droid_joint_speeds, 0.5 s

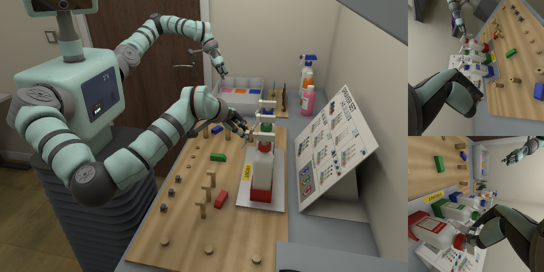R joints 65 45 -43 101 82 -65 -26, 570 -61 247, 70 1 -71, -2 100 -1, 9, tips 13 24 104, 13 52 105, 5 38 53. L joints 46 106 -36 122 118 -53 -12, 428 337 271, 28 20 -94, -57 82 0, 0, tips 18 -37 67, 14 -40 105, 5 -37 62. Torso joints 317. Base. Camera 635 -724 647, -24 82 -52, 97 24 -5

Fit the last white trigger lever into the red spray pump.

[0.01, 0.00, 0.00, -0.02, 0.01, 0.01, -0.02, 1.00, 0.000, 0.000, 0.000, 0.000, 0.000, 0.000, 0.000, 0.000, 0.000, 0.00, 0.00, 0.00, 0.00, 0.00, 0.00, 0.00, 1.00, 0.000, 0.000, 0.000, 0.000, 0.000, 0.000, 0.000, 0.000, 0.000, 0.000, 0.000, 0.000, 0.000]
